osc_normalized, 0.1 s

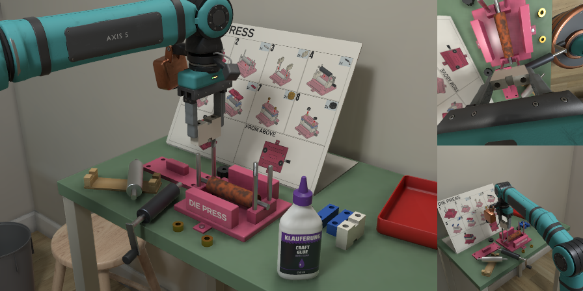R 627 -306 170, 0 0 -100, -97 26 0, 69. Camera -274 -767 578, 82 40 -41, 43 -90 -1

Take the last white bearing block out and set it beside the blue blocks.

[-0.086, -0.072, 0.072, -0.012, -0.005, -0.088, -0.10]
